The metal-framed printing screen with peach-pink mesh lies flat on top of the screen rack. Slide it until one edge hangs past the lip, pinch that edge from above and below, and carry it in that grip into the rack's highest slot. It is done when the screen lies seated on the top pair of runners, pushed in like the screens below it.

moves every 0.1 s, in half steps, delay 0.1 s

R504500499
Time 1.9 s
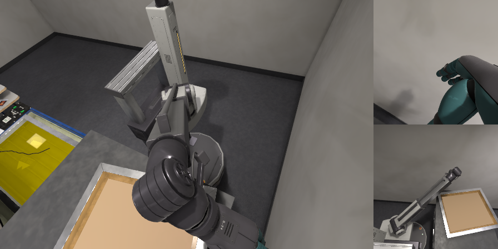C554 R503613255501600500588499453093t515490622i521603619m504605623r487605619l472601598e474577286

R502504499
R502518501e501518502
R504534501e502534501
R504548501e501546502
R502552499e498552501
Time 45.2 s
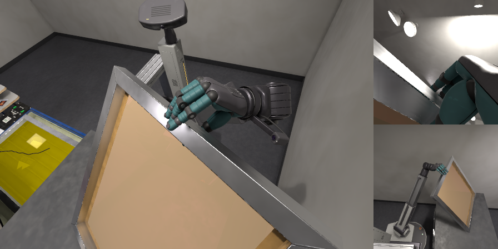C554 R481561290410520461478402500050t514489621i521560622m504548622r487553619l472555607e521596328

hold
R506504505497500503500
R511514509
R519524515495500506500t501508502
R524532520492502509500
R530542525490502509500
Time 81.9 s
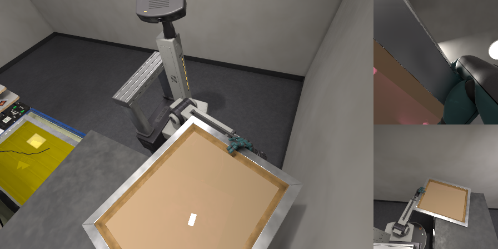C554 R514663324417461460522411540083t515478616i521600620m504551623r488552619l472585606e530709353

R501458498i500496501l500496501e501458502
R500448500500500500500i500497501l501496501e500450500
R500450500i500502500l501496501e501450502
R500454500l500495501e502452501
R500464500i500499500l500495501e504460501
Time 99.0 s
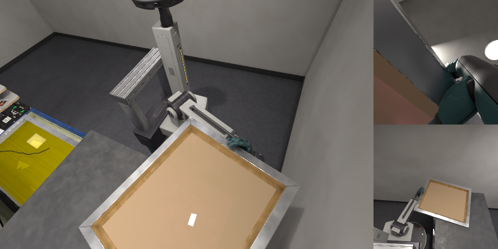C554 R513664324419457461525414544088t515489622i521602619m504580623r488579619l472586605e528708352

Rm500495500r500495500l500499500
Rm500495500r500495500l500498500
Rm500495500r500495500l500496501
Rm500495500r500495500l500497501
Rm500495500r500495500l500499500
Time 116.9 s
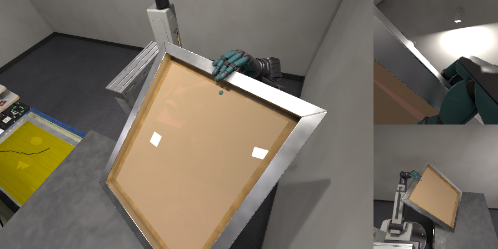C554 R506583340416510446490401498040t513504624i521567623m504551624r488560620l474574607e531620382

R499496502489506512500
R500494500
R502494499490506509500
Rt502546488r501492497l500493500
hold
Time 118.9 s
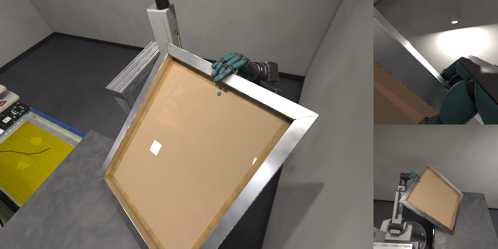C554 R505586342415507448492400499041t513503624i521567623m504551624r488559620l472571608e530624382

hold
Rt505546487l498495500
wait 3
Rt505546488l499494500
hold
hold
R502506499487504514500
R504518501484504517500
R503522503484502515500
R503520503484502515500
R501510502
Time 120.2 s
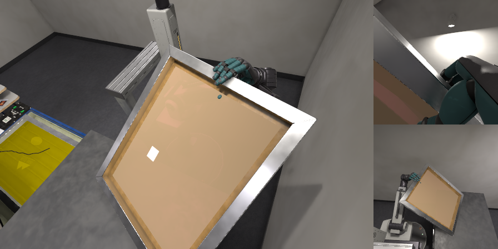C554 R506590342414501448497400503041t513502624i521567623m504551624r488559620l472571608e529629382

hold
R499496498488502510500
hold
hold
hold
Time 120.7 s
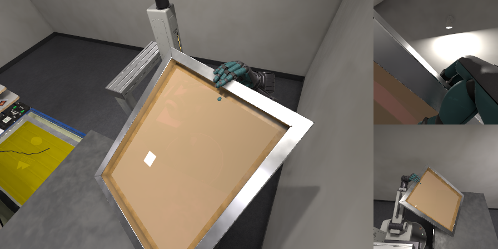C554 R506592342414499448498400504042t513502624i521567623m504551624r488559620l472571608e529632382

R500504500
R500520500e496522501
R500528500t506547487r500495498e496530501
R498528499e498530499
R497526497e498528499
R497526497e498526501
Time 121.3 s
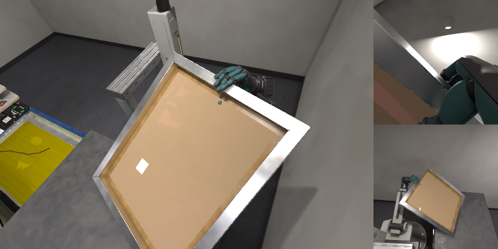C554 R506598343414498449500400505041t513503624i521567623m504550624r488558619l472571608e529638382

R499530496e499526502
R499530496e501526504
R499528496e501522504
R499526498e500522506
R499526498e502520506
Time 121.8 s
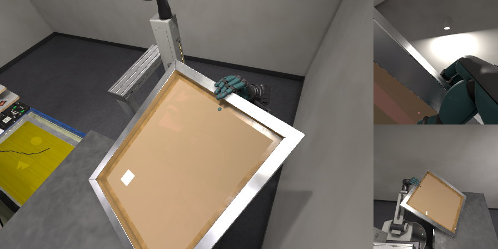C554 R506606343414496449501400506039t514504624i521567623m504550624r488557619l472570608e528647381

R499522496e502516506
R497512497t505544488r500496498l501495500e502506506
Re504498505
hold
hold
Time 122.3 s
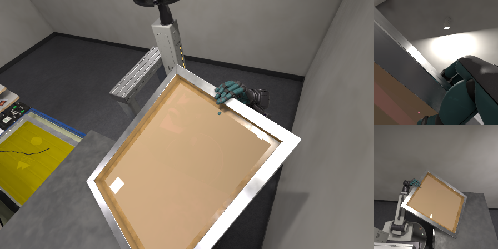C554 R506611343414495449501400507038t514505624i521567623m504549623r487556618l472570608e528652382

hold
R499498498
R499508498e504498505
R499524498t504544488r501498499l501496500e504514505
R499536498e504526505
R499536496e503528503
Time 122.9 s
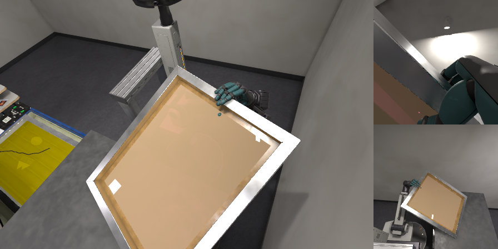C554 R506613343414495449501400507038t514505624i521567623m504549623r487556618l472569608e528654382

R498528494e503520503
R497512497e501504504
hold
R499498498
hold
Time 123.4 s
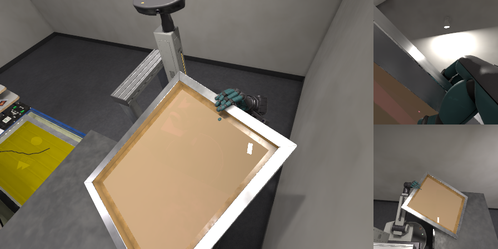C554 R506619343414495449501400507036t514506624i521567623m504548623r488556618l472568608e528661381

hold
R495500489495500504500
R490502478493502504500
R482508466491506505500
R480516458490508507500
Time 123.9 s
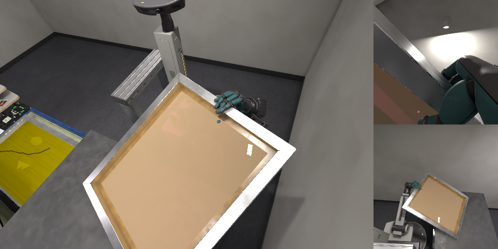C554 R505620340413494450502400509036t513506624i521567623m504548623r488556618l472569608e527662379

R477530450488510508500
R476542446486512510500
R477552448483512513500
R478558452484510515500
R482564459484508515500
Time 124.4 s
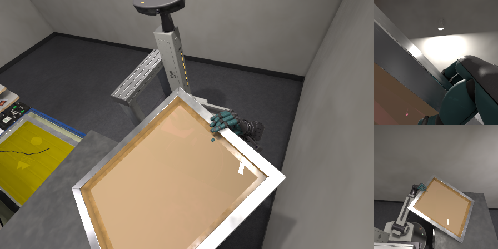C554 R499631327410484460510402516037t513506624i521567623m504548623r488557618l472570608e523672365

R486566465482508516500t506542488r500499500l501496500
R487568468482508516500
R488572472482506516500
R490572478482506518500
R493570483484506517500t508542488r500497499l500495500
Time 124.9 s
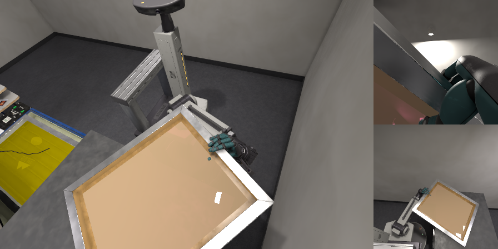C554 R495651319410471467522406525037t512506624i521567623m504549623r488558619l473573608e518692352

R494560487485504515500
R497548490485502513500
R498534494487502512500
R499526498498498501500t507533493m502486491r500498499l499496500
R500514500t502512500m501494497r500499500l500498500
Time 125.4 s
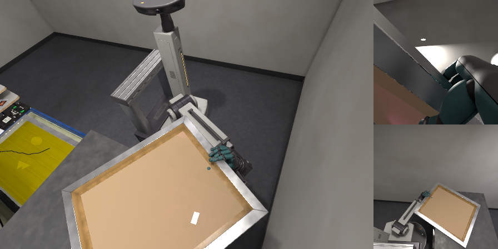C554 R494665317412462471529409530037t512506624i521567623m504549623r487558619l473573608e514708347

Rt500499500m500499500r501500500l500501500
Rt500497500i500501500m500499499r500500499
Rt500498500i500502500m500499499r500500499
Rt500498499i500502500r500501500l499500500
Rt500496499i500504500m500501499r500502500l501500500
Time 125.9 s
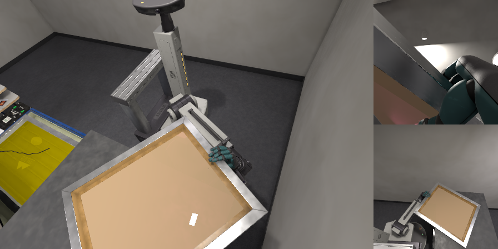C554 R494666317412463470528409530041t512504624i521568623m504553624r487560619l473576607e515709347

Rt501501499i500507500m500505498r500505500l500503500
Rt502506499i500511500m500513498r500510500l500506499
Ri500512500m501520498r500514500l500507498
Rt502503500i500513501m500518500r500512501l499512497
Rt502499500i500511500m500518501r500513500
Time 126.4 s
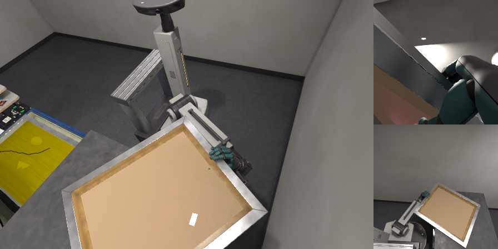C554 R494666317412463470528409531053t513507622i521582623m504569622r488573619l473584606e514709347

Rt502495500i500511499m500516501r500514500l499508497
Rt502491499i500510498m500515500r500514500l500507497
Rt501490499i500511497m500513500r500512500l500507497
Rt500490500i500510497m500511500r500511500l500507496
Rt500491500i500510496m500511500r500510500l500505497
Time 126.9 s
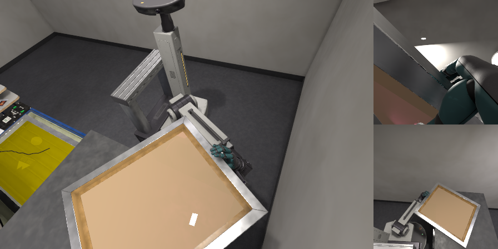C554 R494666317412463470528409531084t515497622i521599620m504593623r487593620l472598601e514709347

Rt500490498i500510495m500511500r500511499l500508495
Rt499490496i500507496m500511498r500511497l499511492
Rt498490495i500511493m500510496r500511496l500509494
Rt499494497i500509494r500507497l500505496
Rt500499499i500503497l500502498
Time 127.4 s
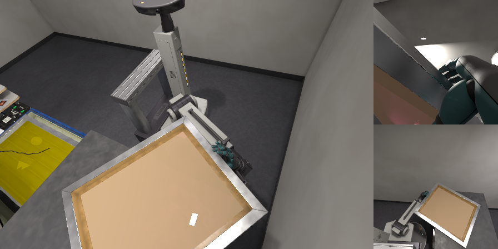C554 R494666317412463470528409531093t514482618i521615613m504610620r487611616l472610592e514709347

Rt501502500i500498500l499500500
Rt501502501i500497502l500499501
Ri500497502l500498502
Rl500498502
Ri500497502l500498502
Ri500497502
hold
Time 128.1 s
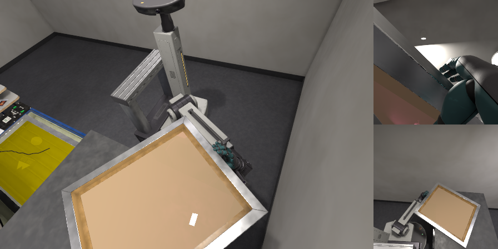C554 R494666317412463470528409531093t515483618i521613614m504612619r487612616l472609593e514709347

hold
hold
R503500497
hold
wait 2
R499498498496502501500t500498499i500502499m500502499r500502498l500502499
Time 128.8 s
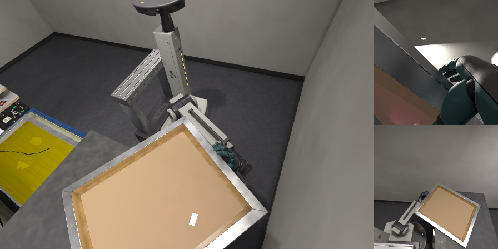C554 R494666317412463470528409531093t515483618i521610615m504612619r487612616l472608594e515709347

R498496499494506502500
R497494497495508504500m500502499r500502499
R497494497493510504500
R494494495490510503500
R497494497492510502500
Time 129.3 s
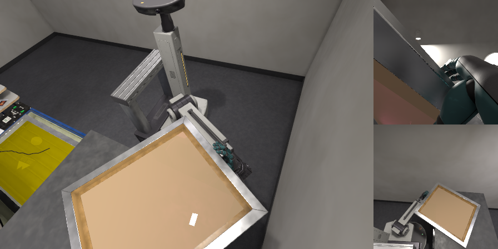C554 R493665317411459478532412534093t515481618i521612614m504614618r487615614l472610593e514709343

R497494497495508504500
R498496499495506504500
R499498498
hold
hold
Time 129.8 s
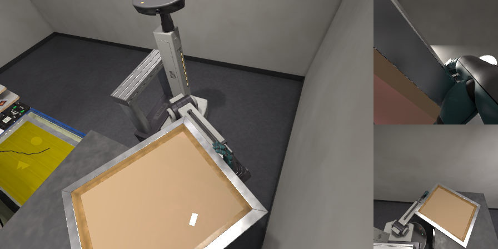C554 R492663317411457484536414536093t515481618i521612614m504614618r487615614l472610593e513709339

Rt500502501i500496502m500497502r500497502l500499501
Rt500506503i500493504m500494503r500494504l500496503
Rm500494504r500493504l500496503
Ri500494503m500494503r500492503l500496503
Ri500494503m500494502r500492502l500495503
Rm500493501r500495501l500494504
Rt500502501i500496501r500496500
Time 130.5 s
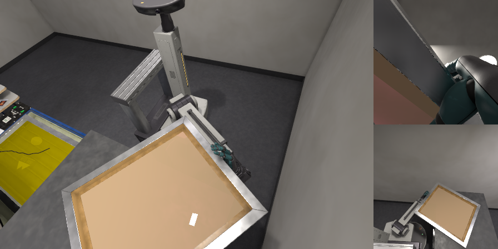C554 R492663317411457484536414536093t515487621i521603619m504606623r487604619l472604597e513709339

Rt500504501i500496501m500495500r500495500
Rt500505501i500499500m500495500l500498501
Rt500504501i500501500m500495500r500495500l500497502
Rt500503501i500502500m500495500r500496500
Rt500501500m500495500r500496500l500501500
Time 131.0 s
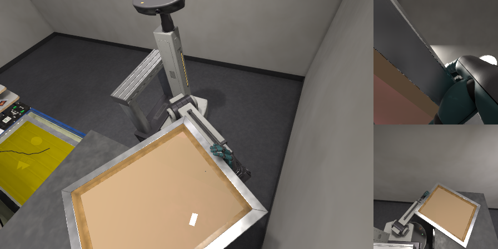C554 R492663317411457484536414536092t515491622i521599620m504597623r487597620l472598600e513709339

Ri500499500m500495500r500496500l500499501
Ri500496501m500495500r500496500l500496502
Ri500497501m500495500r500496500l500496502
Ri500502500m500495500r500496500l500496502
Rm500495500r500496500l500496502
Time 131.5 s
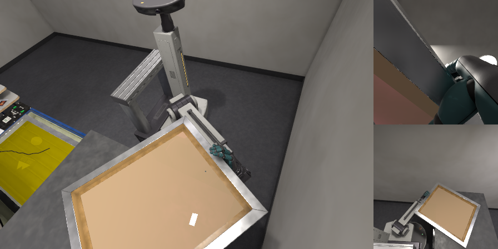C554 R492663317411457484536414536087t515492622i521597621m504589623r488590620l472594602e513709339

Ri500499500m500495500r500496500l500496502
Ri500496501m500495500r500496500l500496502
Ri500497501m500495500r500495500l500496501
Ri500503499m500495500r500495500l500496501
Ri500503499m500495500r500495500
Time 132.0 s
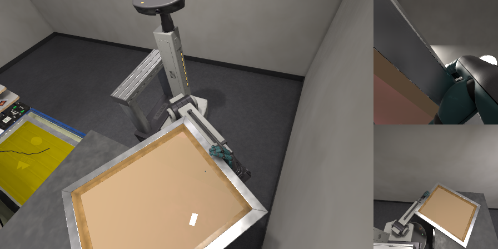C554 R492663317411457484536414536082t515492622i521596621m504582623r488584620l472588605e513709339

Ri500499500m500495500r500495500l500501500
Rm500495500r500495500l500501500
Ri500502500m500495500r500495500
Rm500495500r500495500l500497501
Rm500495500r500494500l500496501
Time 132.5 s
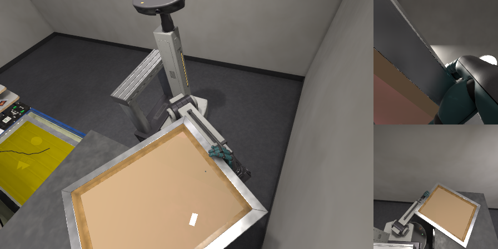C554 R492663317411457484536414536079t515492622i521597621m504574623r488576620l472587605e513709339

Ri500499500m500495500r500494500l500496501
Ri500496501m500495500r500494500l500496501
Ri500497501m500495500r500494500l500498501
Ri500502500m500495500r500494500l500498501
Rm500495500r500494500l500496501
